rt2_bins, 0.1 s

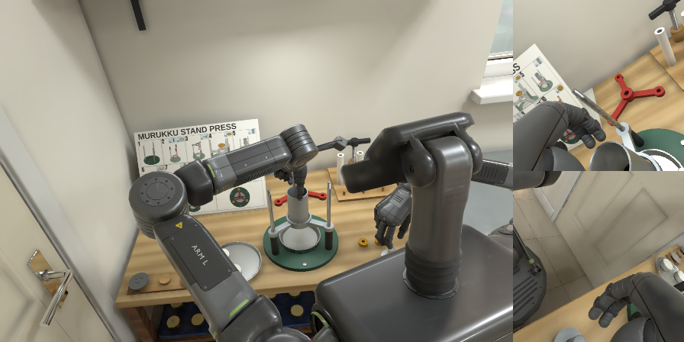R 326 -207 85, 0 0 -100, -18 98 0, 32, tips 15 23 124, 23 70 125, 6 70 125, -10 40 66, -22 39 60. L 501 -18 208, 0 0 -100, -98 21 0, 53, tips 15 -12 124, 24 -80 125, 6 -81 125, -10 -41 64, -22 -40 57. Base. Camera -173 287 794, 78 -23 -58, -36 -93 -11

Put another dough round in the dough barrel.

0 128 128 128 128 128 128 171 128 128 128 128 128 128 128 128 128 128 128 128 128 128 128 128 128 128 128 128 128 113 128 128 128 128 128 128 128 128 128 128 128 128 129 128 129 128 128 128
